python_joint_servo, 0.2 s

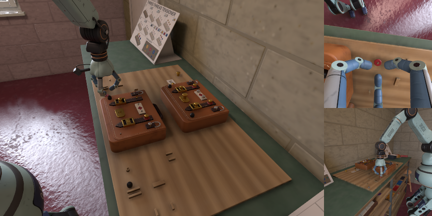R joints -27 31 106 -6 37 -17, 415 222 42, -1 0 -100, 66 75 0, 31, tips 0 -23 132, 20 12 132, -20 12 133. Torso joints 279. Base. Camera 146 -437 503, 52 58 -63, 76 -65 3
arm.servo_j([-0.473, 0.533, 1.852, -0.100, 0.644, -0.297])
arm.gripper.move(0.031)
arm.move_thumb(0.000, -0.023, 0.132)
arm.move_index(0.020, 0.012, 0.132)
arm.move_middle(-0.020, 0.012, 0.133)
torso.move(0.279)
base.move(0.000, 0.000, 0.000)

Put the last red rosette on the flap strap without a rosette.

arm.servo_j([-0.471, 0.561, 1.860, -0.105, 0.608, -0.292])
arm.move_index(0.020, 0.012, 0.133)
